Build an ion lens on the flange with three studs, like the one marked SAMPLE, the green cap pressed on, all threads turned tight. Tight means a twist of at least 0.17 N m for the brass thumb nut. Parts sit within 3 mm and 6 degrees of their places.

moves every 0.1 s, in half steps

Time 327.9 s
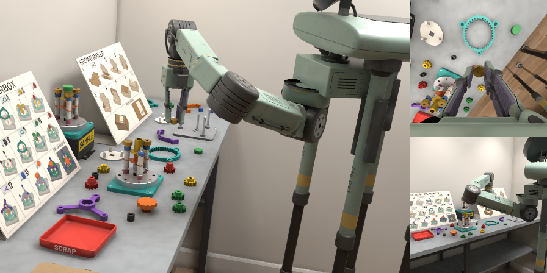C518 R488613628500600501594499534023e523575550

R458486391500494500500e571484453
R461488394498494500500
R461490394498492500500e554496467
R461492394498492500500e554484475
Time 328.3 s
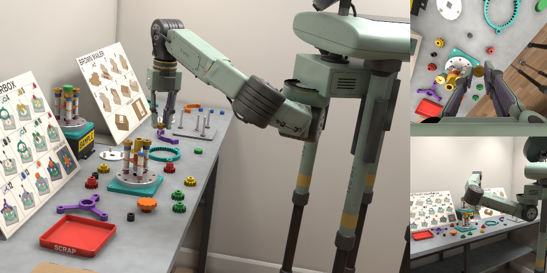C518 R480611605501600501592499539023e537574541

R459492393498492500500e546490479
R461496400498494500500
R465502412498494500500
R477508437
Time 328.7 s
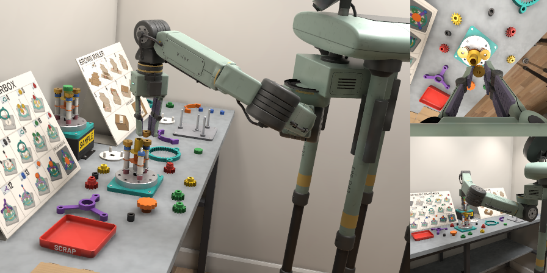C518 R472610584501600500590499543023e544574537

R485510462499498502500
R492508483
R497504497500498500500
hold
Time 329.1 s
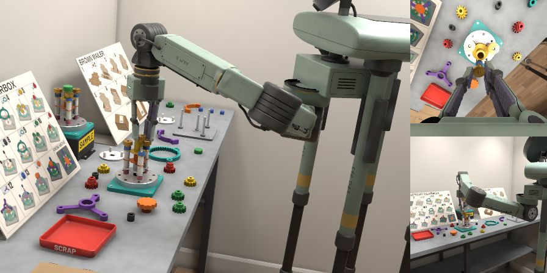C518 R471612581500600500590500544023e545575536

hold
R500512502
R502524501
R502526500
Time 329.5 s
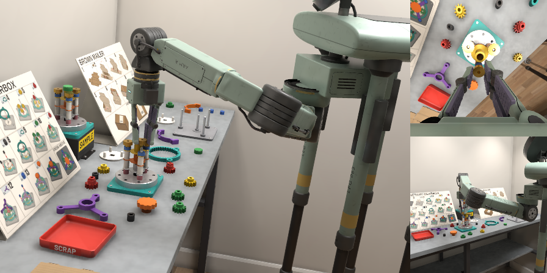C518 R471614581500600500590500544023e545576536

R500518500
R498514500e502498500
R500512500500502500500e506490501
R500508500500514500500e509482502
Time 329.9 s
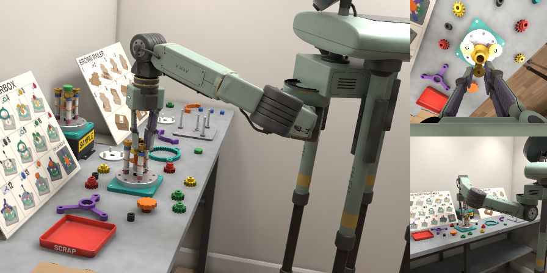C518 R471618581500600500591500542023e546577535

R500502500500526500500e504490501
R498500500500532500500
R498502500500530500510
R500502500500520500505
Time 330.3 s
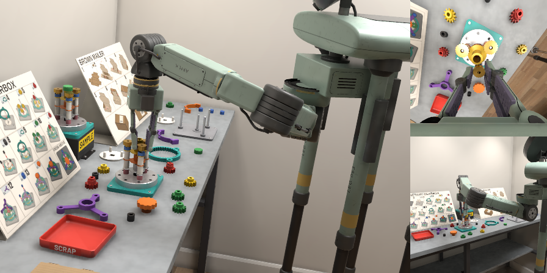C518 R471618581500600500597500524024e546576535

R500500500
hold
hold
hold
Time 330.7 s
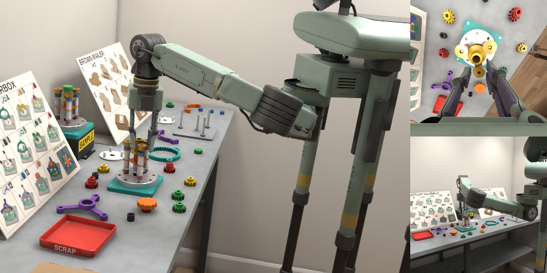C518 R471618581500600500598500521029e546576535

hold
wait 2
R498502492
R496504482
R499506476
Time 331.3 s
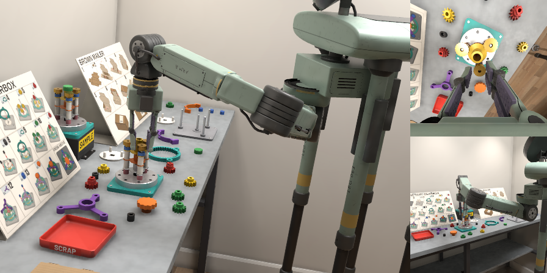C518 R471618580500600500598500521029e546577535

R502506473
R509506484
R512504499
R505502530
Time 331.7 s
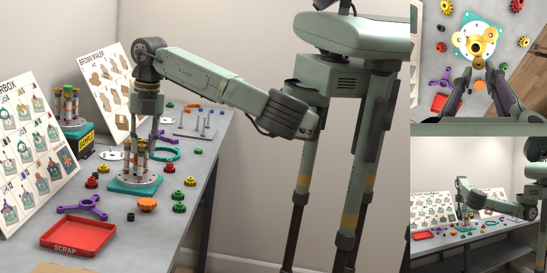C518 R472619576500600500598500521028e549578533

R493498549
R484500539
R484500512
R494500473
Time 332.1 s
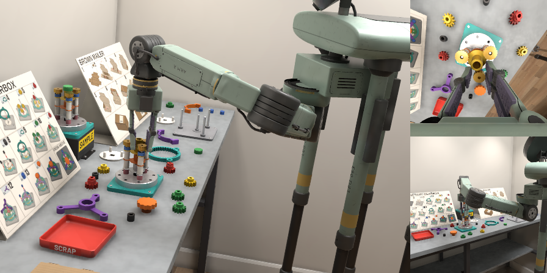C518 R470619583500600500598500521028e544576536

R507500449
R513500458
R513500487
R504500528
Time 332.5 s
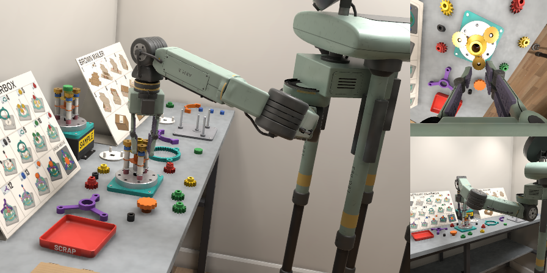C518 R472619577500600500598500521028e549578534

R493498549
R486500538
R486500509
R495500470
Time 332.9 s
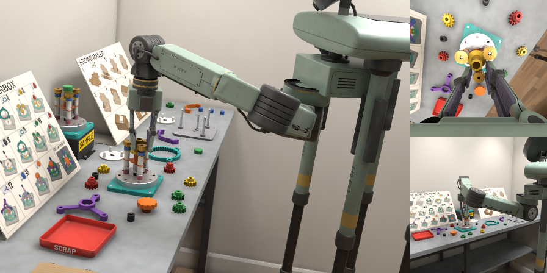C518 R470619583500600500598500521029e544576536

R507500449
R513500460
R514500489
R504500528
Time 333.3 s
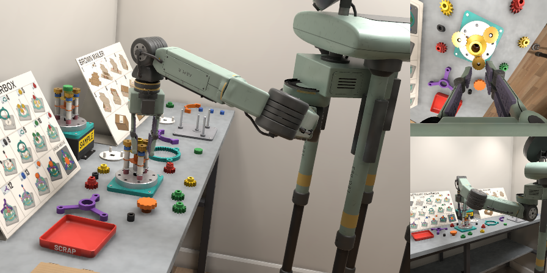C518 R472619577500600500598500521028e549578533

R493500549
R484500539
R486500509
R496500472
